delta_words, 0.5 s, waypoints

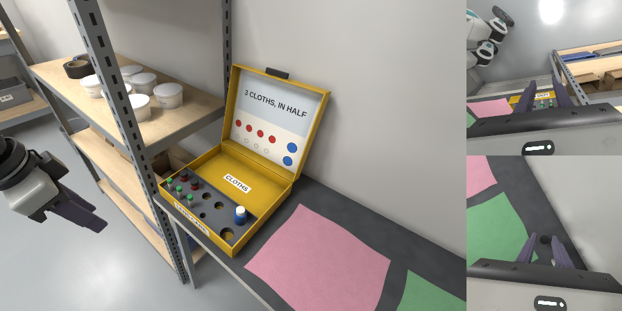R 588 491 116, -8 93 36, 98 0 20, 40. L -279 387 256, 18 97 19, -74 0 67, 43. Base. Head 3 41. Camera 551, 0 66 75, 100 0 0

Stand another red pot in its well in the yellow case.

R right 1 down 13 tipaway 0 B500500500 E500500
